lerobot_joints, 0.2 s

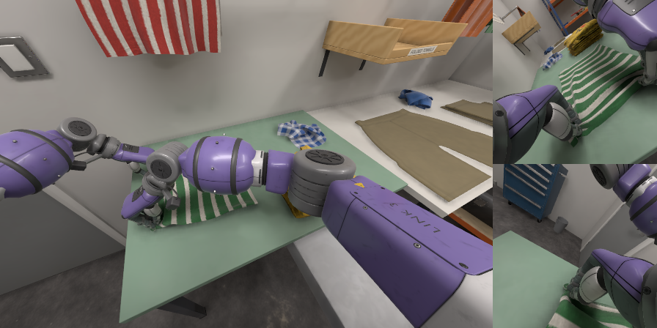R joints 102 -7 -89 75 88 -54 -29, 390 256 817, 0 1 -100, -26 96 1, 0, tips 12 40 124, 21 48 125, 1 50 125, -13 47 122. L joints 89 57 -61 69 111 -68 -70, 559 320 818, 2 -4 -100, -36 93 -4, 0, tips 14 -37 125, 20 -51 126, 3 -45 124, -12 -47 122. Torso joints 367. Base. Head 0 45. Camera 186 0 1249, 71 0 -71, 0 -100 0
{"right_j1.pos": 101.7, "right_j2.pos": -7.3, "right_j3.pos": -88.9, "right_j4.pos": 74.6, "right_j5.pos": 88.0, "right_j6.pos": -54.2, "right_j7.pos": -29.1, "right_grip.pos": 0, "right_thumb_x.pos": 12.0, "right_thumb_y.pos": 39.8, "right_thumb_z.pos": 123.8, "right_index_x.pos": 21.0, "right_index_y.pos": 47.7, "right_index_z.pos": 124.8, "right_middle_x.pos": 1.5, "right_middle_y.pos": 50.3, "right_middle_z.pos": 125.1, "right_ring_x.pos": -13.0, "right_ring_y.pos": 47.5, "right_ring_z.pos": 121.8, "left_j1.pos": 88.9, "left_j2.pos": 57.5, "left_j3.pos": -61.2, "left_j4.pos": 68.8, "left_j5.pos": 111.1, "left_j6.pos": -68.0, "left_j7.pos": -69.9, "left_grip.pos": 0, "left_thumb_x.pos": 14.2, "left_thumb_y.pos": -37.0, "left_thumb_z.pos": 124.7, "left_index_x.pos": 20.2, "left_index_y.pos": -51.0, "left_index_z.pos": 125.7, "left_middle_x.pos": 3.1, "left_middle_y.pos": -44.9, "left_middle_z.pos": 123.7, "left_ring_x.pos": -12.3, "left_ring_y.pos": -46.8, "left_ring_z.pos": 121.9, "t1.pos": 366.7, "forward.pos": 0.0, "left.pos": 0.0, "turn_left.pos": 0.0, "pan.pos": -0.1, "tilt.pos": 44.9}

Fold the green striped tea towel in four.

{"right_j1.pos": 103.3, "right_j2.pos": -7.0, "right_j3.pos": -88.7, "right_j4.pos": 75.9, "right_j5.pos": 88.7, "right_j6.pos": -55.0, "right_j7.pos": -27.7, "right_grip.pos": 0, "right_thumb_x.pos": 19.5, "right_thumb_y.pos": 73.4, "right_thumb_z.pos": 106.0, "right_index_x.pos": 18.6, "right_index_y.pos": 27.5, "right_index_z.pos": 114.3, "right_middle_x.pos": 4.5, "right_middle_y.pos": 39.6, "right_middle_z.pos": 119.0, "right_ring_x.pos": -13.0, "right_ring_y.pos": 47.3, "right_ring_z.pos": 121.7, "left_j1.pos": 90.4, "left_j2.pos": 57.7, "left_j3.pos": -61.4, "left_j4.pos": 70.1, "left_j5.pos": 109.7, "left_j6.pos": -69.2, "left_j7.pos": -67.6, "left_grip.pos": 0, "left_thumb_x.pos": 19.8, "left_thumb_y.pos": -74.1, "left_thumb_z.pos": 106.4, "left_index_x.pos": 19.3, "left_index_y.pos": -29.5, "left_index_z.pos": 115.3, "left_middle_x.pos": 5.2, "left_middle_y.pos": -37.5, "left_middle_z.pos": 119.2, "left_ring_x.pos": -12.3, "left_ring_y.pos": -46.8, "left_ring_z.pos": 121.9, "t1.pos": 367.0, "forward.pos": 0.0, "left.pos": 0.0, "turn_left.pos": 0.0, "pan.pos": -0.1, "tilt.pos": 44.9}
